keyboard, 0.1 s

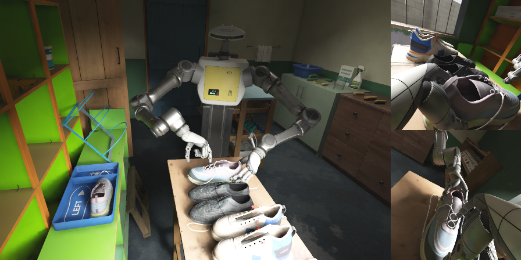R 43 563 872, 9 99 -9, 98 -11 -18, 58, tips 10 0 134, 16 102 135, 7 47 80, -11 43 72. L 204 627 858, -77 63 1, 2 0 100, 66, tips 12 -8 134, 26 -91 135, 7 -91 135, -11 -92 131. Base. Camera 869, 2 43 90, 100 -5 0

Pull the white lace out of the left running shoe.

L> x15
